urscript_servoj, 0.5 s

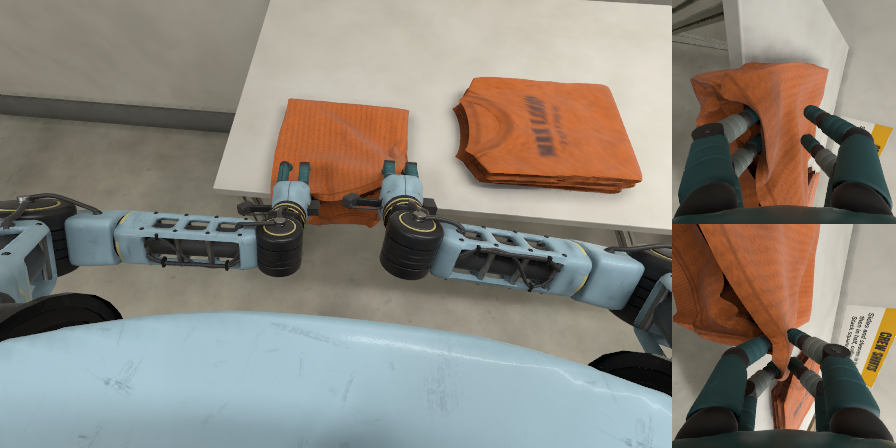R joints 40 37 -85 129 -11 -92 85, 433 -72 902, 81 0 -58, 58 0 81, 1, tips 18 -7 133, 19 10 133, -19 10 133, -19 -7 133. L joints 39 42 -91 125 -17 -86 -85, 436 115 854, 83 6 -56, 56 4 83, 40, tips 19 28 131, 19 -28 131, -19 -28 131, -19 28 131. Torso joints 716. Base. Head 6 66. Camera 112 6 1393, 40 4 -91, 10 -99 0
servoj([0.7014, 0.6395, -1.4761, 2.2590, -0.1922, -1.5995, 1.4851]) # right
rq_move(253) # right
set_thumb([0.018, -0.007, 0.133]) # right
set_index([0.019, 0.010, 0.133]) # right
set_middle([-0.019, 0.010, 0.133]) # right
set_ring([-0.019, -0.007, 0.133]) # right
servoj([0.6893, 0.7370, -1.5857, 2.1750, -0.3010, -1.5089, -1.4772]) # left
rq_move(164) # left
set_thumb([0.019, 0.028, 0.131]) # left
set_index([0.019, -0.028, 0.131]) # left
set_middle([-0.019, -0.028, 0.131]) # left
set_ring([-0.019, 0.028, 0.131]) # left
set_torso([0.716])
set_base([0.000, 0.000, 0.0000])
set_head([0.1009, 1.1511])

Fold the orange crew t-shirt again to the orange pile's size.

rq_move(255) # right
set_thumb([0.018, 0.018, 0.118]) # right
set_index([0.019, -0.027, 0.109]) # right
set_middle([-0.019, -0.027, 0.109]) # right
set_ring([-0.019, 0.030, 0.108]) # right
servoj([0.6894, 0.7390, -1.5904, 2.1720, -0.2999, -1.5021, -1.4843]) # left
rq_move(190) # left
set_thumb([0.019, 0.022, 0.131]) # left
set_index([0.019, -0.022, 0.131]) # left
set_middle([-0.019, -0.021, 0.131]) # left
set_ring([-0.019, 0.021, 0.131]) # left
set_base([0.000, 0.000, -0.0001])
set_head([0.1009, 1.1496])
